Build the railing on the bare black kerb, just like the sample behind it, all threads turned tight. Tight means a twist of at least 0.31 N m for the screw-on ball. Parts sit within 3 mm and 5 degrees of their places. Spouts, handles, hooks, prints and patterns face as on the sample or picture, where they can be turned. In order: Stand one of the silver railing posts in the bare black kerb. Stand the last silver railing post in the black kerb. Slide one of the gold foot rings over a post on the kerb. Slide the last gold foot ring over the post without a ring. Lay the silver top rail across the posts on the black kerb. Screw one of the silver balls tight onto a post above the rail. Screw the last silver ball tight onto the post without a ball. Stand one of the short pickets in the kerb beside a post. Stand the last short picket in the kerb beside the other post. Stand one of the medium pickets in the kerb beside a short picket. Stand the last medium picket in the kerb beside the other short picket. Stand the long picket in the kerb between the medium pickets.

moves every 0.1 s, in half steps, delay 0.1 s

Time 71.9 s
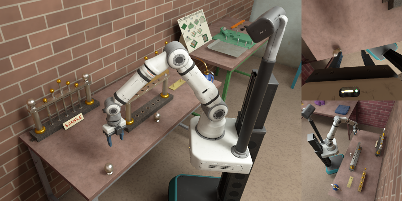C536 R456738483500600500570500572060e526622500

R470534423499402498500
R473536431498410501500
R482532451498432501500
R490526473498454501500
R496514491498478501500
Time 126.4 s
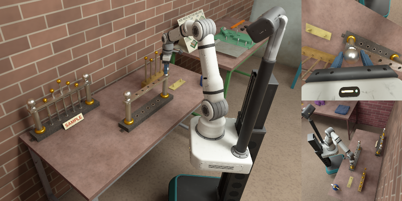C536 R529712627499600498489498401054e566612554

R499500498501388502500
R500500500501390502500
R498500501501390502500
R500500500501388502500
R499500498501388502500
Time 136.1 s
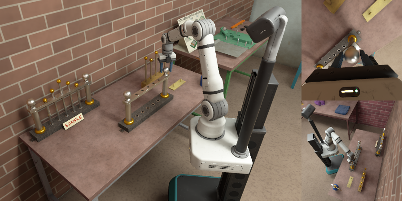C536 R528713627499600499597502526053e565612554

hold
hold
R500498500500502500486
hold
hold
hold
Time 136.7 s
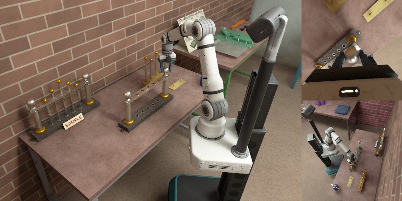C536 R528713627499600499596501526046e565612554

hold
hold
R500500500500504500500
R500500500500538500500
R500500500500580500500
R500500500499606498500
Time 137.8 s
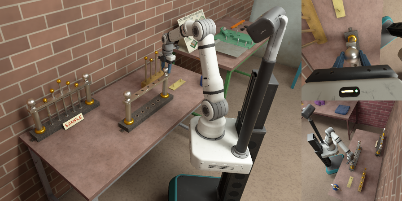C536 R528713627498600500563501422045e566612554

R498500501496610498500
R500500503496612498500
R500500503494612499500
R500500503494612499500
R500500503494612499500
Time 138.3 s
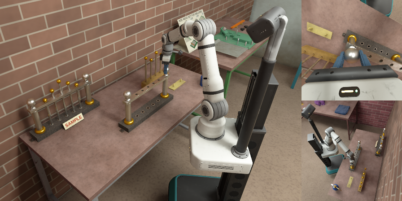C536 R528713627499600501470501405045e566612553

R500500503493612500500
R500500503494612502500
R500500503497612502500
R501500502497610502500
R501500502498610504500
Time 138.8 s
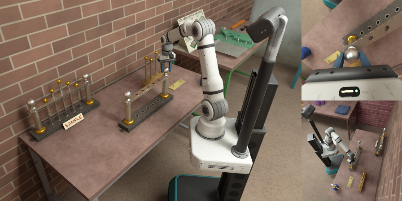C536 R528713627500600500404500473045e565612554

R501500502498612504500
R501500502500612503500
R501500502500612503500
R501500502498612501500
R503500500500612500500
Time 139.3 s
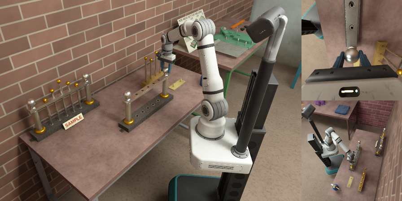C536 R528713627500600499424500565045e565613554

R503500500500612500500
R503500500499612498500
R503500500499612498500
R502500499499612498500
R502500499499612498500
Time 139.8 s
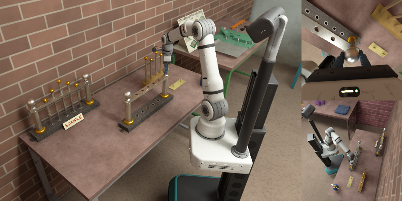C536 R528713627498600500513501599045e565612554

R502500499496610498500
R502500499496606498500
R502500499497572500500
R502500499498532501500
hold
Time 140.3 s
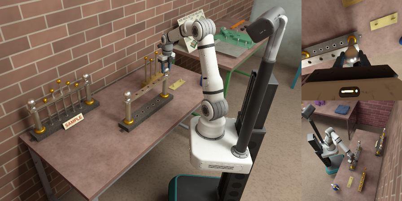C536 R528713627499600500581501559045e565612554

hold
R502500499498498501510
R502500499498498501509
hold
hold
R500500500498494501500
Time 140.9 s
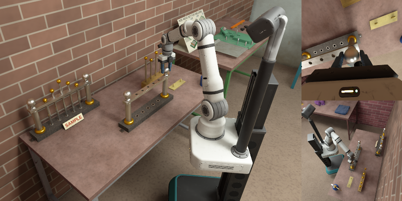C536 R528713627499600499581501559054e565612554

R498500501500460500500
R500500500500420500500
R500500500501394502500
R500500500501388502500
R500498500501388502500
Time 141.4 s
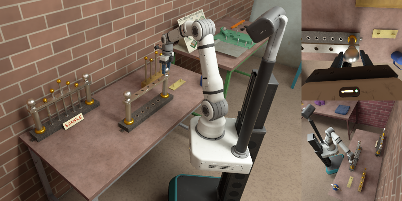C536 R528713627499600499546502589054e565613554

R500498500501390502500
R501500502501390502500
R503500500501388502500
R500500500501388502500
R500500500501388502500
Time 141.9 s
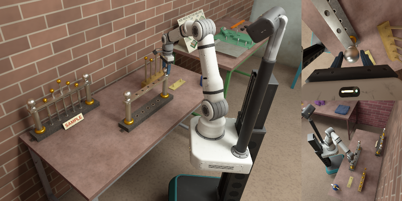C536 R528713627499600499451500587054e565612554

R500500500501388502500
R501500502500388500500
R500500500502388499500
R498500501503388500500
R498498501501388502500
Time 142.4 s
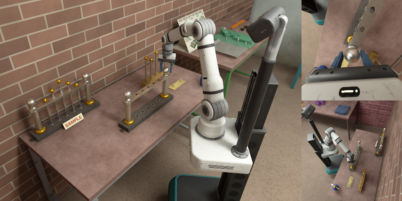C536 R528713627499600499400499507054e565613554

R500498500501390502500
R500500500501390502500
R499500498501388502500
R500500500500388500500
R498500501500388500500
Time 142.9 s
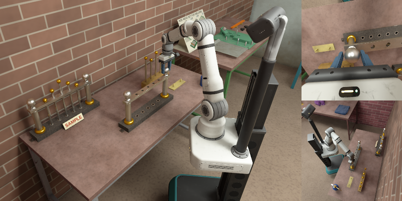C536 R528713627498600499440498420054e565613554

R498500501501388502500
R499500498501388502500
R500500497501388502500
R499500498501388502500
R500500500501390502500
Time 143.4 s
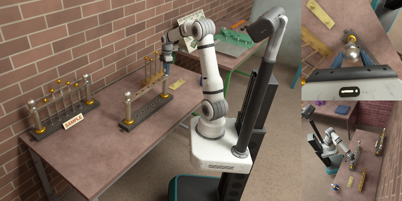C536 R528713627499600498534499406054e565613554

R500500500501390502500
R502498499501388502500
R500498500501388502500
R500500500501388502500
R500500500501394502500
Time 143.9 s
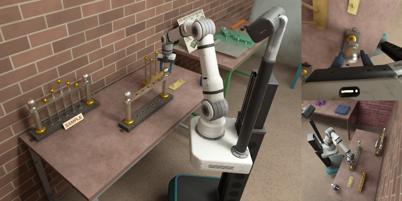C536 R528713627499600498597501476054e565613554

R502500499501428502500
hold
R500500500500494500500
hold
hold
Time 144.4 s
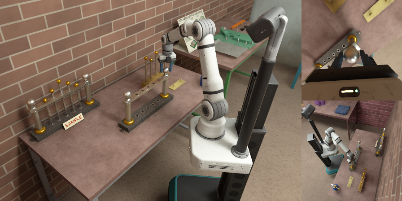C536 R528713627499600499596501527054e565613554

R500500500500500500485
hold
hold
hold
hold
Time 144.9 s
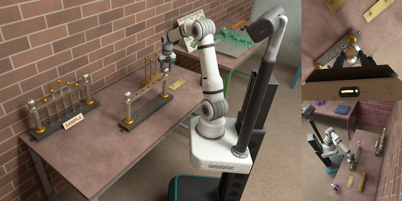C536 R528713627499600499596501528044e565613554

hold
R499498498500506500500
R499500498500540500500
R499500498500582500500
R499500498500606500500
R497500500499612498500
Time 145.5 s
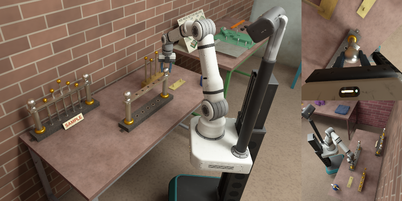C536 R528713627499600499600501491044e565613554

R497500500499612498500
R498500501499612498500
R498500501496614498500
R498500501496614498500
R498500501496612498500
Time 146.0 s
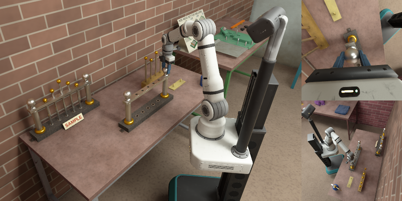C536 R528713627498600500547501412044e565612554

R498500501494612499500
R498500501494614499500
R498500501496614501500
R500500503496614501500
R500500503496612501500
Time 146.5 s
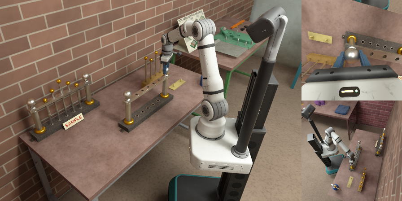C536 R528713627500600501453500412044e565612554

R500500503497612502500
R500500503497614502500
R500500503498614504500
R500500503500614503500
R501500502500612503500
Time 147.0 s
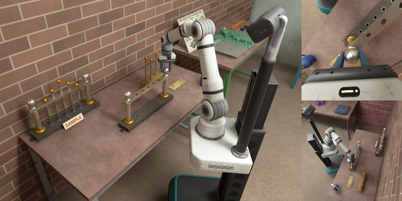C536 R528713627500600499400500491044e565613554

R501500502501612502500
R501500502500614500500
R501500502500614500500
R501500502500612500500
R503500500499612498500
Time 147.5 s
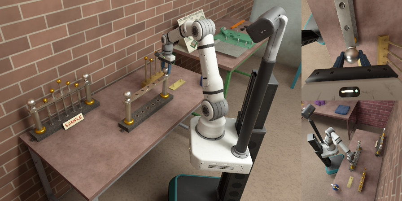C536 R528713627499600499438500578044e565613554

R503500500499612498500
R502500499499612498500
R502500499497612500500
R502500499497612500500
R502500499497612500500
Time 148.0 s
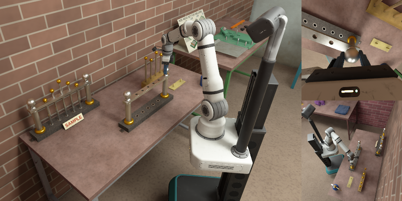C536 R528714627499600500531500595044e565612554

R500500500500488500500
hold
hold
hold
hold
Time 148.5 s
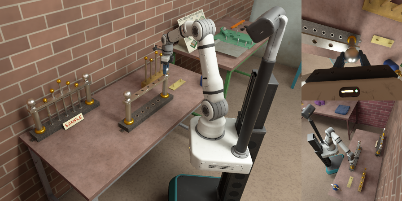C536 R528714627499600500534500594043e565612554

R500500500500508500500
R500500500500516500500
R500500500500524500500
R500500500500528500500
R500500500500522500500
hold
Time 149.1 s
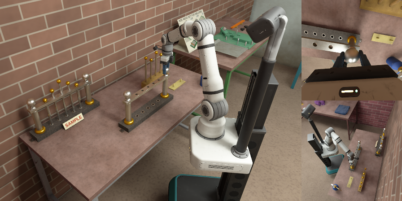C536 R528714627499600500544500590045e565612554

hold
R502500499500510500511
hold
R502500499500508500500
hold
hold
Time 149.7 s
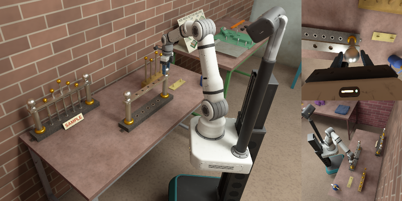C536 R528714627499600500547500588055e565612554

hold
R498484501501502502500
R496468505503502508500
R492442516509502516500
R483424532515504524500
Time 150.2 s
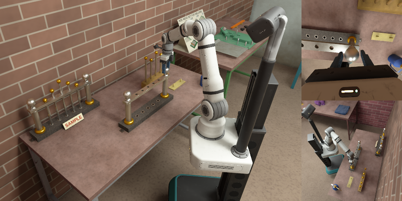C536 R528711627497600501549500587055e566612552

R470426558517506530500
R459444581519506533500
R452472598519504533500
R451490604522504534500
R451504607522506534500
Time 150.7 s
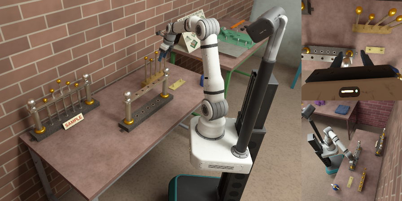C536 R519696643472595516552501585055e569611553

R451512607522506534500
R451522604522506534500
R453528600523506533500
R459540591522506531500
R464546577520506528500
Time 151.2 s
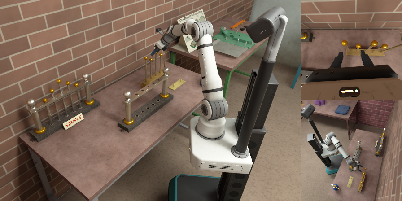C536 R507699670448578534556501583055e566620568

R477546551515504521500
R490536524512504513500
R496520505507502507500
hold
R500502500
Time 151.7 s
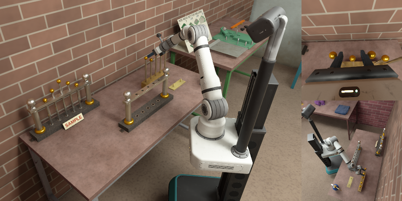C536 R502708681438564545559500581055e564627577

hold
R500502500500500500482
R499510498
R499522498
R500536500
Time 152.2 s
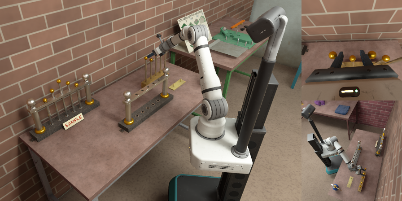C536 R502709681438564545559500581049e564628578

R500544500
R500538500
R500524500
hold
hold
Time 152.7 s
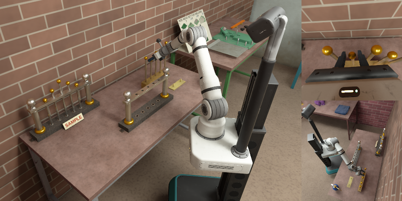C536 R502718681438564545559500581037e563631581

hold
hold
hold
R500500500500500500463
hold
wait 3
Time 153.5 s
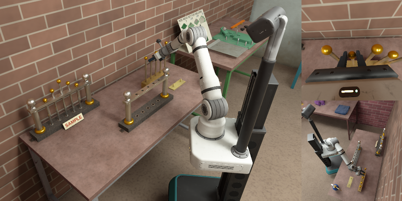C536 R502718681438564545559500581025e563631581

hold
hold
hold
R500486500
R500470500
R500450500
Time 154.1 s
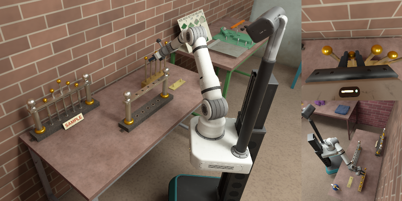C536 R502716681438564545559500581023e563631581

R502438499
R500426500500496500500
R500418500500494500500
R499404498500492500500
R499394498501490502500
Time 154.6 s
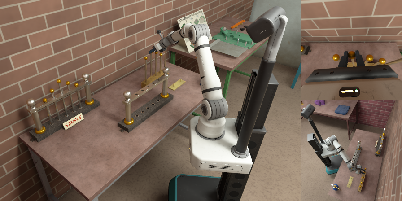C536 R502699681437564543556500583023e565626576

R499386498501488502500
R499388498500488500500
R499386496500488500500
R497388490500488500500
R494392475500488500500
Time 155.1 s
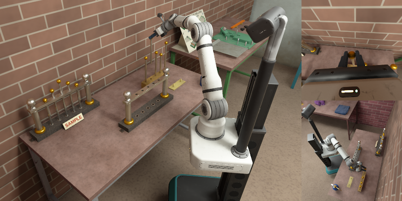C536 R501670680433564536548500588023e568622571

R490398458500488500500
R487412433501488502500
R483434414501488502500
R478458400498488501500
R476476391500486500500
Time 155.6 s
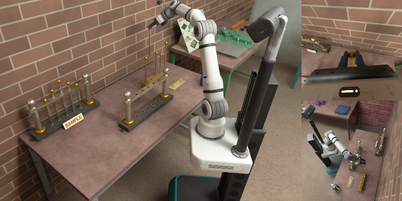C536 R498649665429564530538500592023e569616562

R477492389500486500500
R477500386500488500500
R476502387499488498500
R477504389499488498500
R477502389500486500500
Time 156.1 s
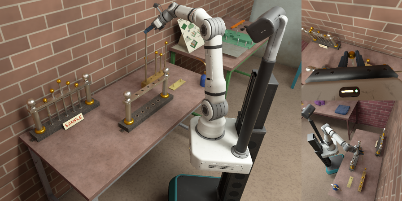C536 R492647636426564522528500596023e573607541

R478502388498486501500
R478502388498488501500
R477502389500488500500
R477502386500488500500
R478504388499488498500
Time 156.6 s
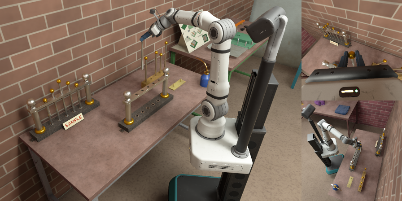C536 R486648607424564514517500598023e579603523

R478508388499486498500
R478512390500486500500
R478526393498488501500
R481540401498488501500
R484558423500488500500
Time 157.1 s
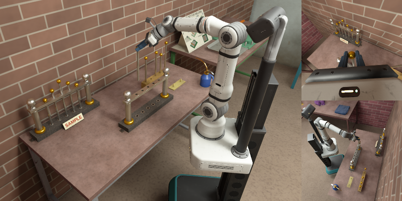C536 R481653579423564505507500600023e588602511

R490570448500490500500
R496562474499492498500
R499542491
R500518500
hold
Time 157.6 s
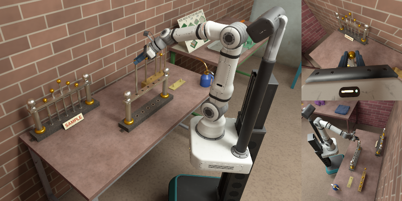C536 R479667570423564500500500600023e590602510

hold
R500506500
R498514501
R497522500
R499526498
R500540500
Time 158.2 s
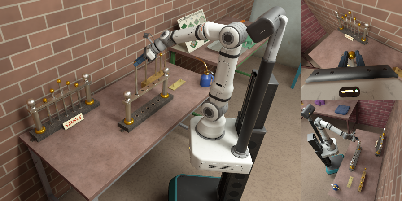C536 R479669570423564500500500600023e589602511

R500556500
R500566500
R500570500
R500570500
R500570500
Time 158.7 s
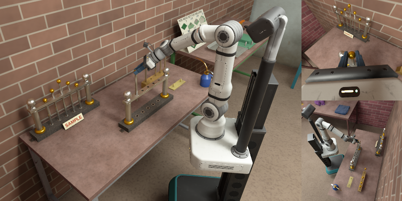C536 R479683570423564500500500600023e584602515

R500570500
R502570499
R502570499
R501568502
R500554500
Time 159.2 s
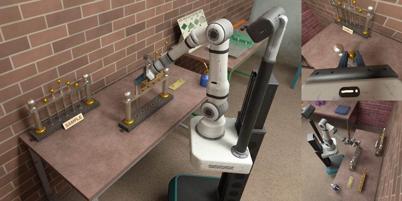C536 R479702569423564500500500600023e575603523

R500538500
R502518499
hold
hold
hold
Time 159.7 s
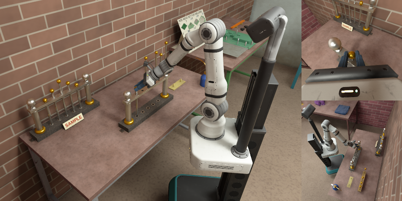C536 R479710570424564500500500600023e570604528

R500500500
R500502500
R500506500
R500508500
R500510500
R500512500
